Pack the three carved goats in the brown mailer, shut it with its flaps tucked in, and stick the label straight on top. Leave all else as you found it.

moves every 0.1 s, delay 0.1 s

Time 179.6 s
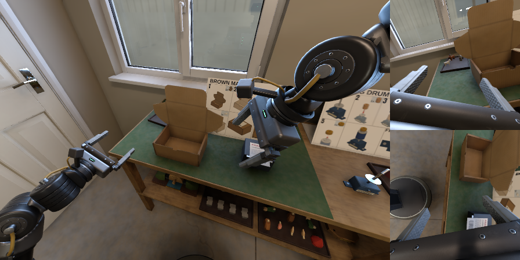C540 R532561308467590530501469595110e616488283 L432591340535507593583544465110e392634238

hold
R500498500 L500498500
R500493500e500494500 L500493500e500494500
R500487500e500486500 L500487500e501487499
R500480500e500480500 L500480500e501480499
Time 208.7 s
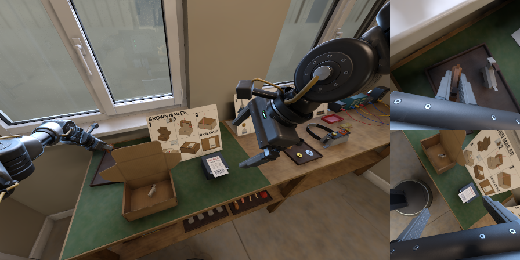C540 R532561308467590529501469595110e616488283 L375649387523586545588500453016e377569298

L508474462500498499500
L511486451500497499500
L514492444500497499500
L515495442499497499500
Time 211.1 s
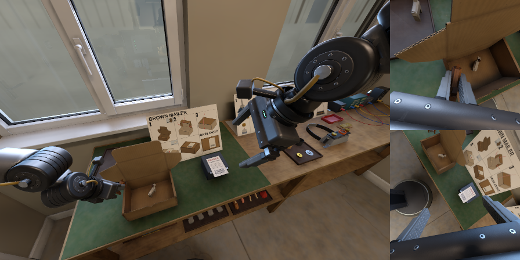C540 R532561309468590530501469595110e617488283 L432632318512587548597500476016e371542294

L557502521500496500500
L555502520500496500500
L552501518500497500500
L540501514500497500500
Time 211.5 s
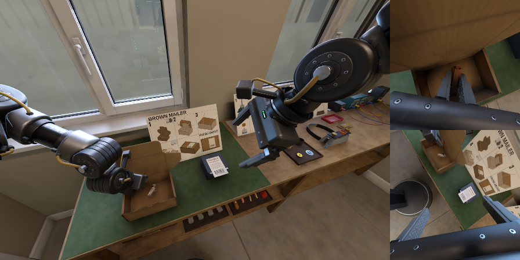C540 R532561308468590529501469595110e616488283 L451634325510587549598500480016e396537312

L528501510
L515501505
hold
hold
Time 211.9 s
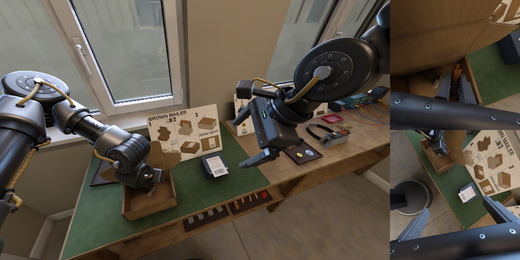C540 R532561308468590530501469595110e616488283 L463634330508587549599500483016e413536318

hold
L499506500
L500515501
L500528502e501525504
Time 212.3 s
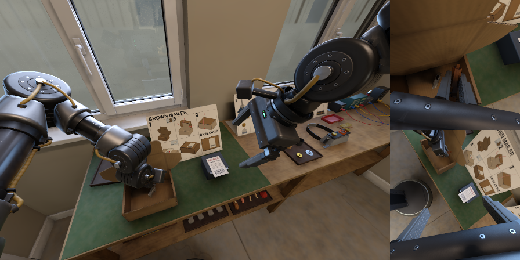C540 R532561309468590530501469595110e616488283 L464635330509587549598500483016e414536319

L499538503501500500500e494541503
L499544503e486555497
L499544502e483554495
L499538501
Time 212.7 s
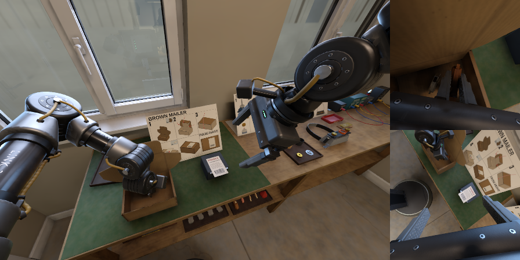C540 R532561308467590530501469595110e616488283 L464648331508587549599500483016e411551319

L499529501
L500518500
L500510499
L500504500
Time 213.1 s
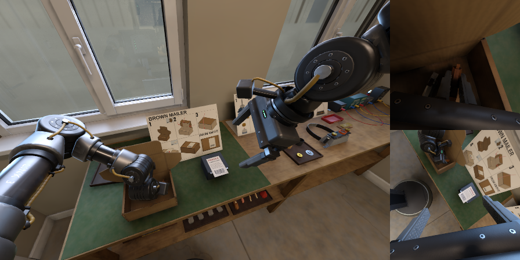C540 R532561308467590530501469595110e616488283 L463661331508586550599500483016e407565317

hold
hold
hold
L501499500500500500515
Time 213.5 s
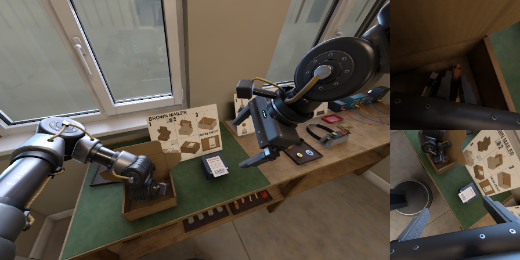C540 R532561308468590530501469595110e616488283 L463662331509586550599500483016e407566317

hold
hold
hold
L500499499
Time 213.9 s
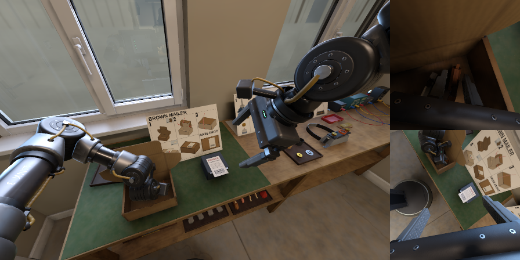C540 R532561308467590530501469595110e616488283 L463662331509586550599500483031e407566317

L499494499
L499488499
L499477498
L498467496
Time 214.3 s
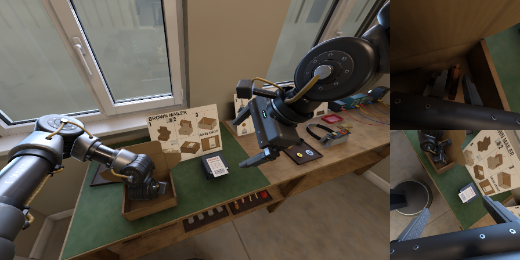C540 R532561308468590530501469595110e616488283 L463659331509586550599500483031e407564317

L494458494
L488456492e499455500
L478461489
L468470486499499501500
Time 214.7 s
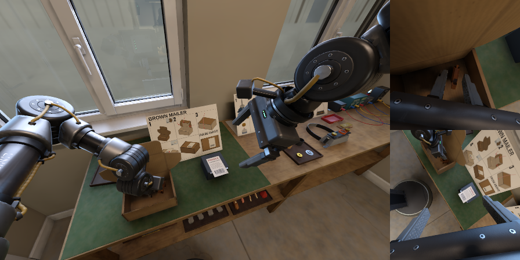C540 R532561309467590530501469595110e616488283 L460642328509586550598500483031e407550318

L457483483
L449491482498499500500
L446497480
L445498480498500500500
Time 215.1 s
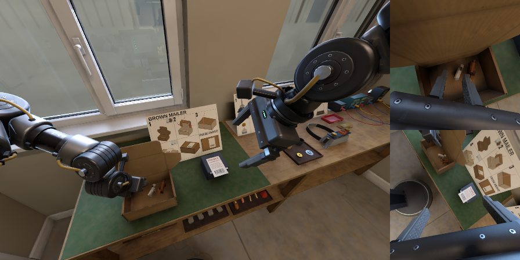C540 R532561308467590530501469595110e616488283 L442636322508587548599500484031e390543309

L446498479
L446498480498500501500e435510422
L446498480e443509416
L447498482498499500500
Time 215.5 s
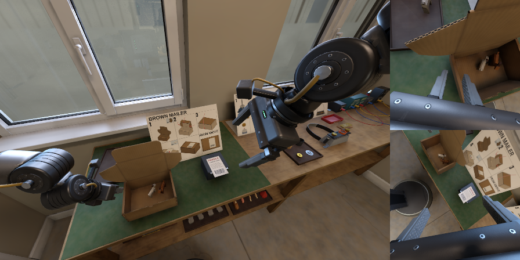C540 R532561309467590530501469595110e616488283 L421635314507588546599500484031e361548283

L448499485
L450499493498500500500
L456501509
L463502526498500501500
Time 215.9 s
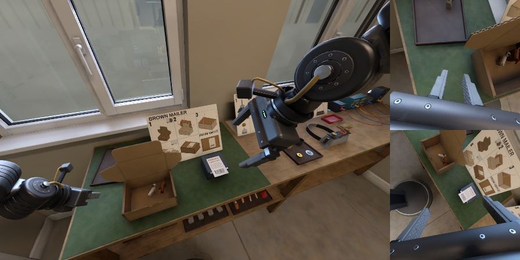C540 R532561309467590530501469595110e617488283 L400635309507590544599500484031e346552250

L469503540
L472504547498499501500
L476504550e508493532
L483502550499500500500e511490538
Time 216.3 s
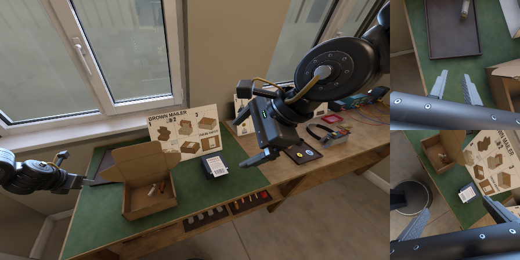C540 R532561308467590530501469595110e616488283 L388636325507591542599500485031e346552249

L494499551499500500500e515491545
L505498552499500501500
L513497554499499501500
L517496554499499501500
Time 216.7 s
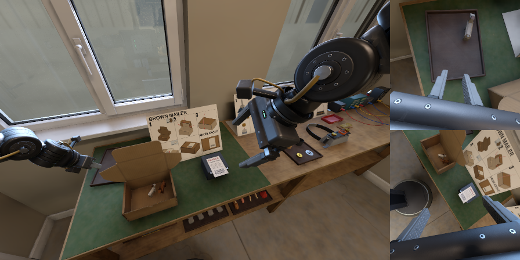C540 R532561309468590530501469595110e616488283 L386636346507591540599500485031e352549267

L519495554498499501500
L519496553
L517500549499500500500
L515506542499500500500e533503537
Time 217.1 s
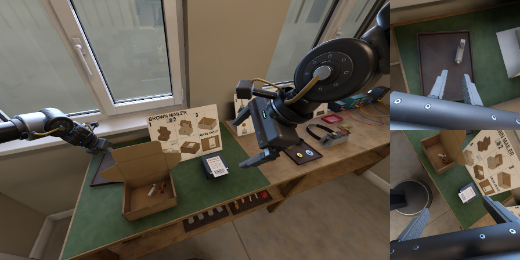C540 R532561308468590530501469595110e616488283 L393635367506592538599500486031e364547287

L510516530e528507529
L505523519
L501523508
L500517503
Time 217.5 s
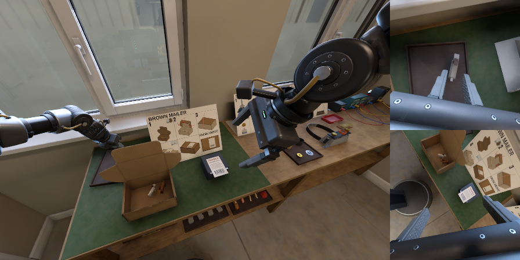C540 R532561308468590530501469595110e616488283 L397643379506593536599500486031e376552300

L500509500
hold
hold
hold
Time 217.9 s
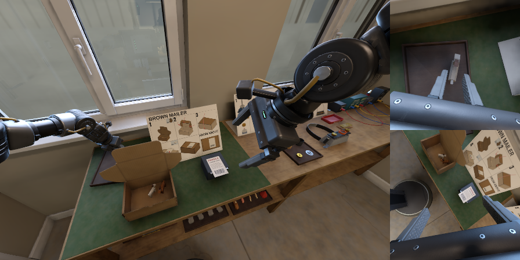C540 R532561308468590530501469595110e616488283 L397645379505593537599500486031e376553300

hold
L499503500500500500518
L500507501
L500514502
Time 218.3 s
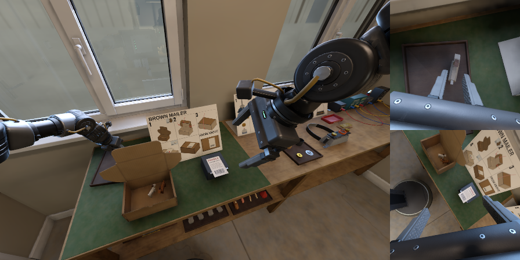C540 R532561309468590530501469595110e616488283 L397646379505593537599500486031e377553300

L501519504
L500523504
L500524504
L500522504
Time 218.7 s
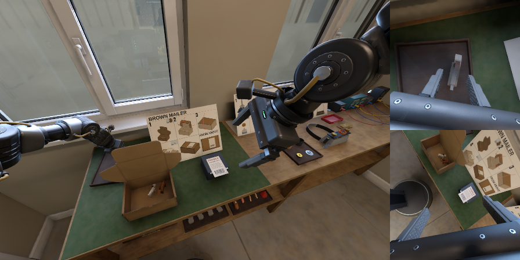C540 R532561308467590530501469595110e616488283 L397653380506593537599500486049e379558302

L501517504
L500512503
L501508502
hold
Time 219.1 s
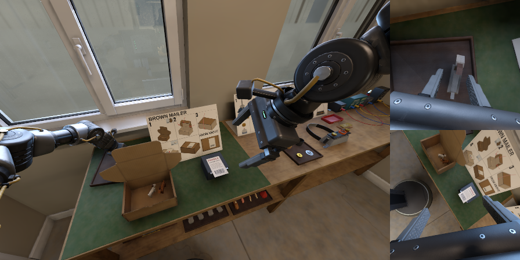C540 R532561308468590530501469595110e616488283 L397660382506593537599500486049e382563304

hold
hold
L500500500501500500463
L500500500
hold
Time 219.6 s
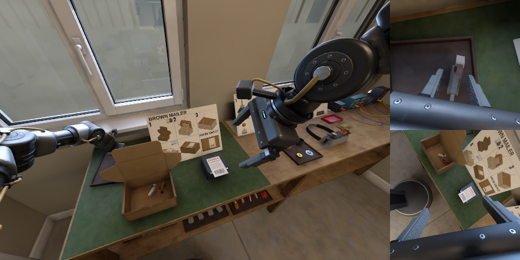C540 R532561309468590530501469595110e616488283 L397661382505593537599500486049e382564304

hold
hold
hold
hold
L500500500500500500490
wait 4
L500496499
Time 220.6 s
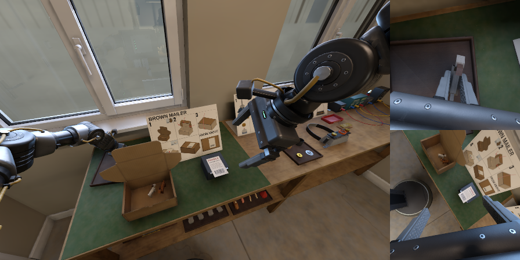C540 R532561309468590530501469595110e616488283 L397661382505592538599500486019e382564304

L500490499499500500500
L500479499
L501469498
L500459494
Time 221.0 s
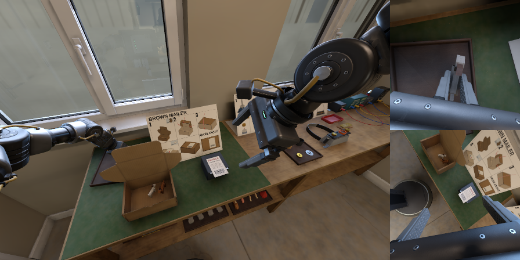C540 R532561308468590530501469595110e616488283 L397655382505593537599500486019e381561303

L498455490
L494462480499501500500
L490473469
L485486457e468485466
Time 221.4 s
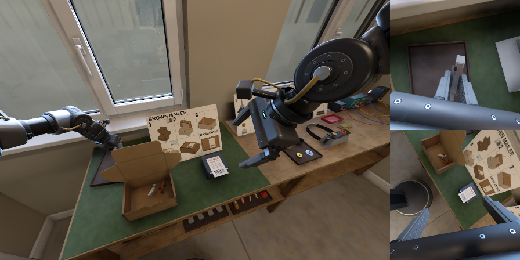C540 R532561309467590530501469595110e616488283 L396640376505593537599500485019e374551298

L483495449
L482500445
L482500445
L483499446
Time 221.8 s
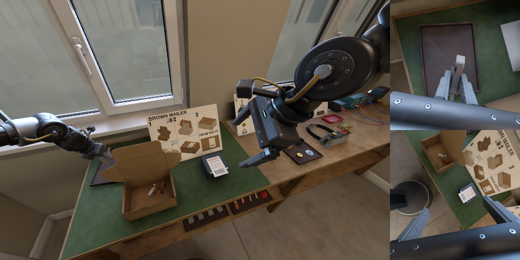C540 R532561309467590530501469595110e616488283 L388637354505593537599500485019e358547278

L485500445
L492499446500501500500
L501498447
L513496449
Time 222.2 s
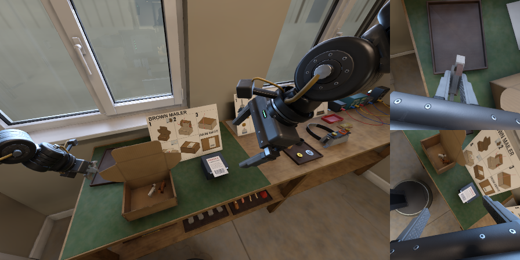C540 R532561309467590529501469595110e616488283 L385636332506593537599500484019e349549259

L522496451e493501473
L528496453e495500482
L531496456e498500489
L535497467
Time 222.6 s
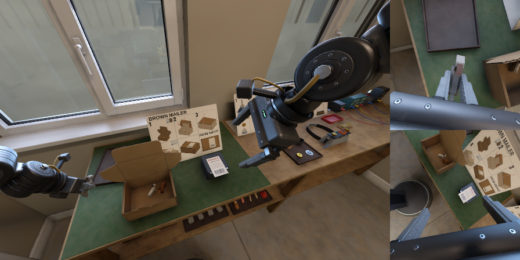C540 R532561308467590529501469595110e616488283 L395634313505593537599500484019e346550250

L540497481
L548498497499501500500
L553498509
L556498515e544482582
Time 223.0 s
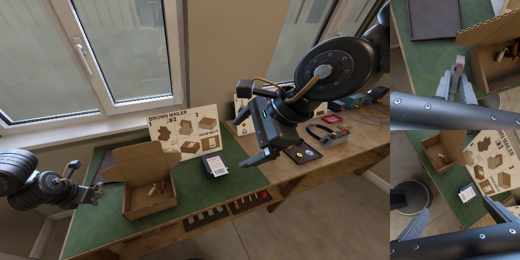C540 R532561309468590530501469595110e617488283 L410633309506593537599500484019e350548262

L556498515e554482580
L553497514e557482569
L549497512500501499500e556487556
L537498509
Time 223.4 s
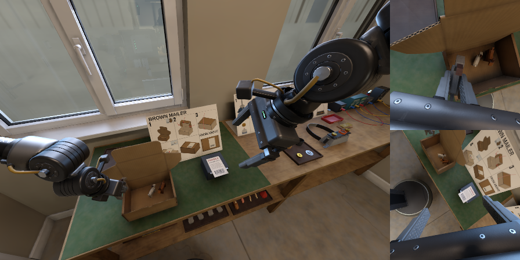C540 R532561308468590530501469595110e616488283 L432633314506593536599500483019e370542293

L524499506
L511500503500500500500
hold
hold
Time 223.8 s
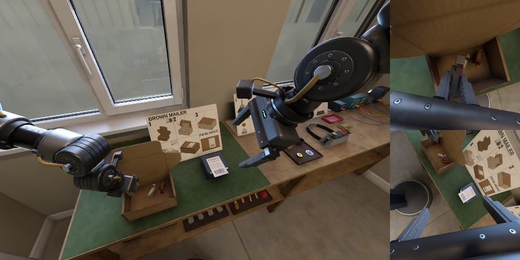C540 R532561308468590530501469595110e616488283 L441633317506593536598500483019e384539305

L500499500
hold
L501502500
L500507500
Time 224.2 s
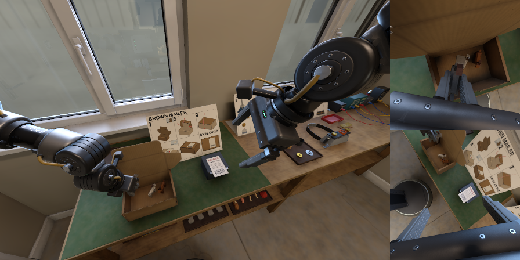C540 R532561309467590530501469595110e616488283 L441633317507593536598500483019e384539305

L500516501
L500525501
L500534501
L500538501501499500500
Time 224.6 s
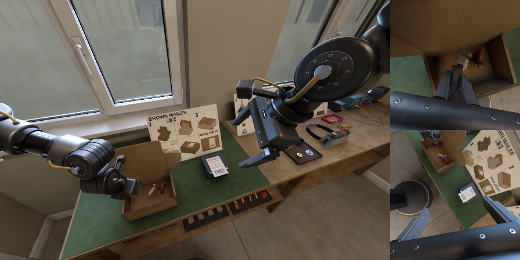C540 R532561309467590530501469595110e616488283 L441640317506593536598500483019e383545305

L500539501e498536498
L501536501e498533496
L501530501e497527495
L500523500
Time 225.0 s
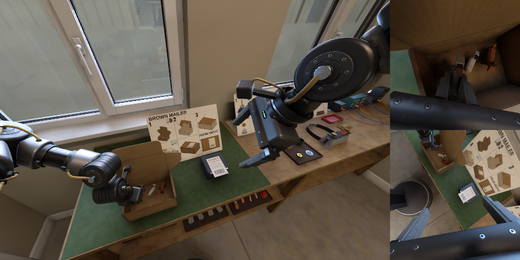C540 R532561308468590530501469595110e616488283 L441655318506593537599500483019e383559305

L499515500
L500509500
L500504500
hold
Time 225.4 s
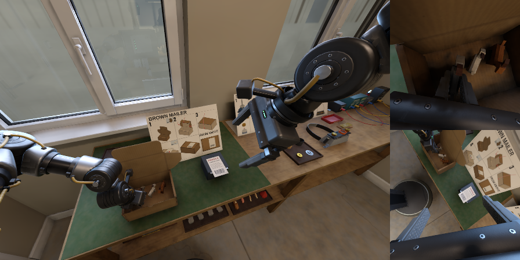C540 R532561309468590530501469595110e616488283 L441661318506593537599500484019e382565303

hold
hold
L501500500500500500515
hold
hold
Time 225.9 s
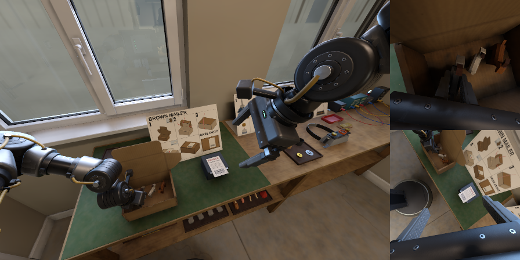C540 R532561309468590530501469595110e616488283 L441661318506593537599500483031e382566303

hold
L500496499
L499491499
L499483499
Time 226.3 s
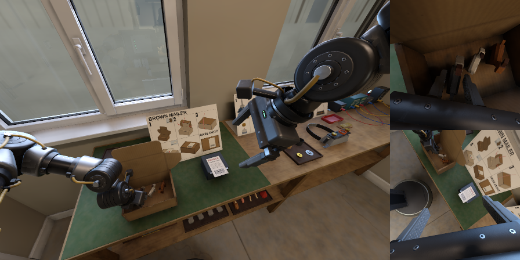C540 R532561308468590530501469595110e616488283 L441660318506593537599500483034e382565303

L499475498
L500473498
L500479498
L500487499
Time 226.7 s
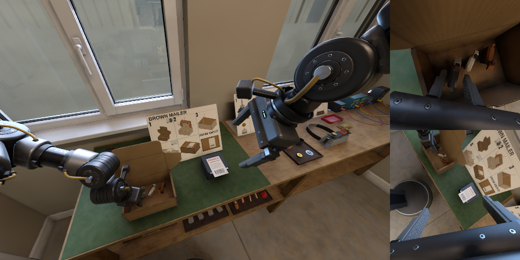C540 R532561309468590530501469595110e616488283 L441651317506593537599500483034e382558304

hold
hold
hold
R500498500 L500498500
R500494500e500494500 L500493500e501491501
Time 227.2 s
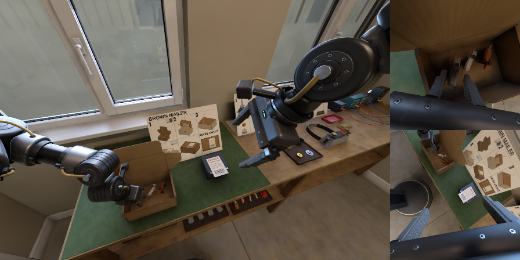C540 R532561308468590530501469595110e616488283 L441649317506593537599500483034e383555305

R500487500e500487500 L500487500e501484501
R500480499e500480500 L500480500e501479500
R500475499e501477499 L500475500e500475500
R500471499e501475497 L500471500e501472501
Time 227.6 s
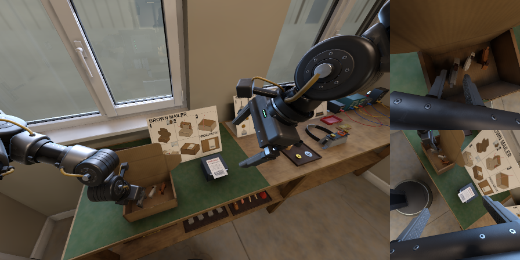C540 R532560308467590530501469595110e616488283 L441648317506593537599500483034e383554305

R500473500e501476498 L500473499e501474500
R501476500e500478500 L500477499e500477500
R500478500e500478501 L500478500e500478500
R500478500e500478500 L500478501e500478500
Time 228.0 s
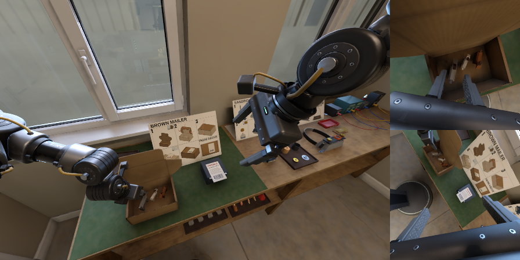C540 R532559308468590530501469595110e617488282 L441647317506593537599500483034e383553306

R500478500e500478500 L500478500e500478500
R500478500e500477500 L500478500e500478500
R500478500e500477500 L500478499e500478500
R500478500e500477500 L500478500e500478500
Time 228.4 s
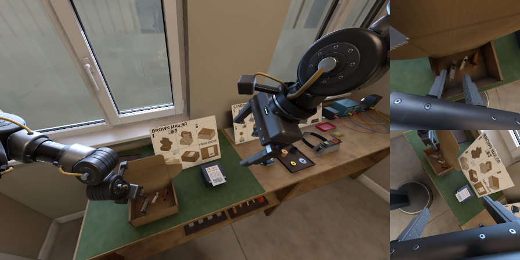C540 R532559308467590530501469595110e617488282 L441647317506593537599500483034e383553305

R500477500e500477500 L500478500e500478500
R500478500e500478501 L500478500e500478500
R500480500e499479502 L500480500e500480500
R500485500e499480503 L500485500e499484499
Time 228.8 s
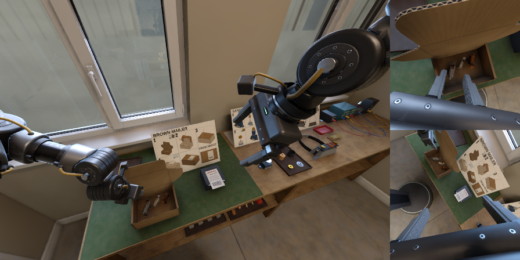C540 R532559309467590530501469595110e617487282 L441647317506593537599500483034e383552305

L500492500
hold
R500500500 L500500500
hold
